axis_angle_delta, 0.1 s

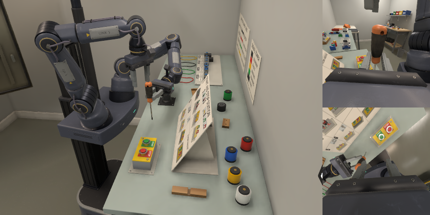R 353 -179 335, -1 0 -100, -45 -89 1, 56. L 354 -91 216, -25 -97 -9, -97 25 -1, 28. Base. Camera 757 -1015 769, -31 80 -52, 94 33 -4

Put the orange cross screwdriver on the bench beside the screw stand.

right position: 0.0 -5.7 -0.1; rotation: -0.02 -0.01 -1.00 12.9
left position: 0.0 4.9 -0.1; rotation: 0.46 -0.86 -0.21 7.7; gripper: 0.0
base: 0.0 0.0 0.0
